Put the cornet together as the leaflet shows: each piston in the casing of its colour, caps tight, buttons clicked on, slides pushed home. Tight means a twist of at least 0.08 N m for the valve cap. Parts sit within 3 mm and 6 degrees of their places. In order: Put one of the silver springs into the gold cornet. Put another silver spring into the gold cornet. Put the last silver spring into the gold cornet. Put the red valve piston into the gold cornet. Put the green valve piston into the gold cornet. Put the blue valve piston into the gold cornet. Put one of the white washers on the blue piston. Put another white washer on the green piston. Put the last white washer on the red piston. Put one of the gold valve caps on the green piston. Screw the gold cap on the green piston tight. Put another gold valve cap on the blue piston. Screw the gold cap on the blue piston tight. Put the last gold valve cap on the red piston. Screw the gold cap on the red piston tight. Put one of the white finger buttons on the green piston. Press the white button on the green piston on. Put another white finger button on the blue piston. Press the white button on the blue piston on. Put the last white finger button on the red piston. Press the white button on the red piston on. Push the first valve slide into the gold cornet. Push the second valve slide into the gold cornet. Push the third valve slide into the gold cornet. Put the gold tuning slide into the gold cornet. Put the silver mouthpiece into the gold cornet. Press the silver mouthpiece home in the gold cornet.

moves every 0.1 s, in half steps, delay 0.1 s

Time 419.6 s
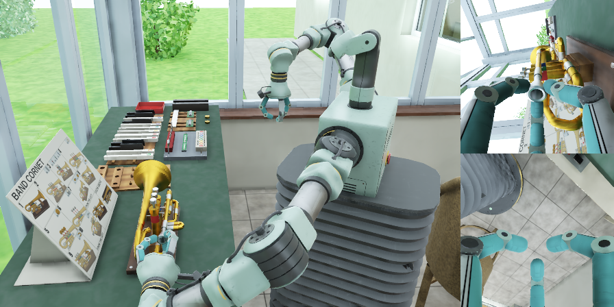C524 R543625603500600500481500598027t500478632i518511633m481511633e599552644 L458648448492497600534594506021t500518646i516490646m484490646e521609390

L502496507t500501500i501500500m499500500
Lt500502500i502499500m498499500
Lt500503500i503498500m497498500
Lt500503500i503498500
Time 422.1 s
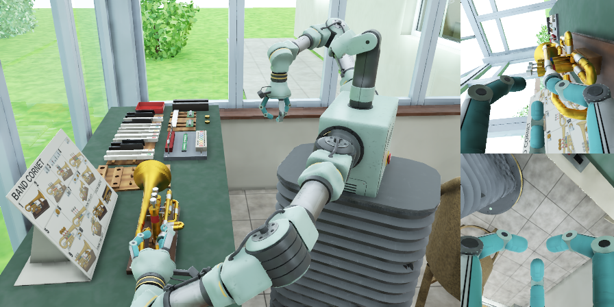C524 R543625602500600500481500598027t500478632i518511633m481511633e598552644 L456642445492497600535594505032t500523645i521487646m479488646e522608390

Lt500505502
Lt500505503
Lt500506503
hold
L502494504t500507503
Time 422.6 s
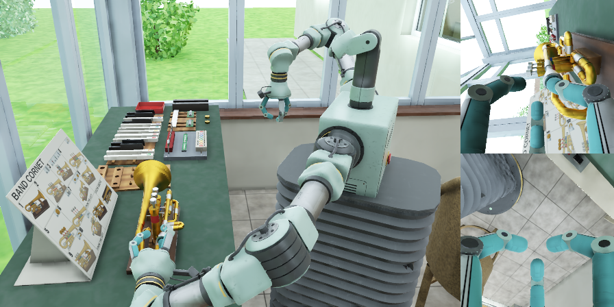C524 R543625603500600500481500598027t500478632i518511633m481511633e599552644 L456642445492498600535594505033t500523646i521487646m478487647e522608390

L502494489
L504492471t500516502i507496500m493496499
L506486454t500515501m493496500
L509474436t500505499
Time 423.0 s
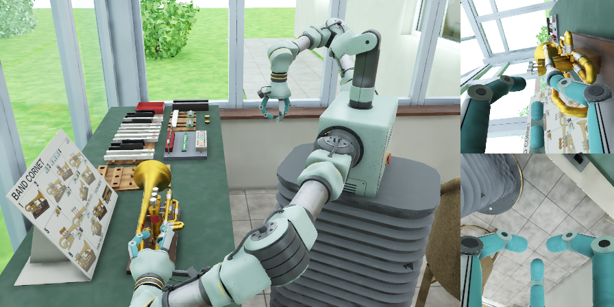C524 R543625603500600500481501598027t500478632i518511633m481511633e599552644 L456642444492497600534594505039t500530648i522487646m477487647e521608390

L511456424t500497498
L511448427
L508450440t500497499
L506462460
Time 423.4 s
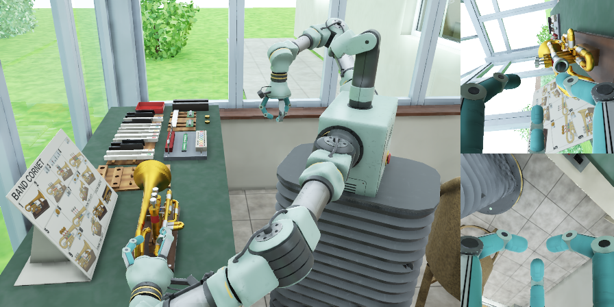C524 R543625603500600500481500598027t500478632i518511633m481511633e599552644 L457637432492497600534594505051t500535647i528483646m471483647e524608389

Lt500499500
hold
hold
hold
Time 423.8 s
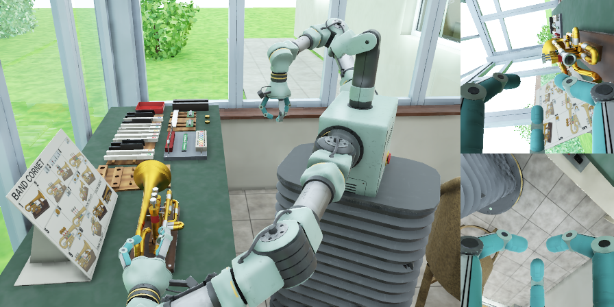C524 R543625603500600500481500598027t500478632i518511633m481511633e599552644 L457633427492497600534594505050t500533647i528483646m471483647e524608388

hold
hold
hold
hold
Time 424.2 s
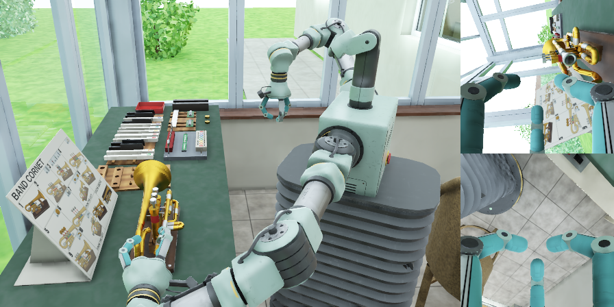C524 R543625603500600500481500598027t500478632i518511633m481511633e599552644 L457633427492497600534594506050t500533647i528483646m471483647e524608388

hold
hold
hold
hold
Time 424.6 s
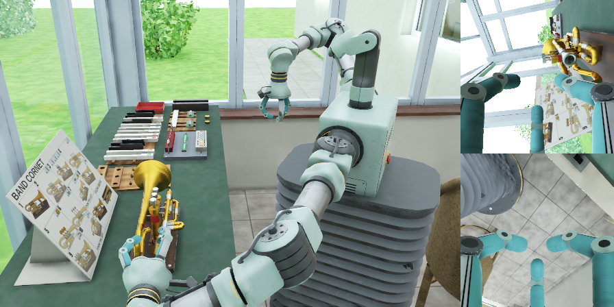C524 R543625603500600500481500598027t500478632i518511633m481511633e599552644 L457633427492497600534594506050t500533647i528483646m471483647e524608388

done
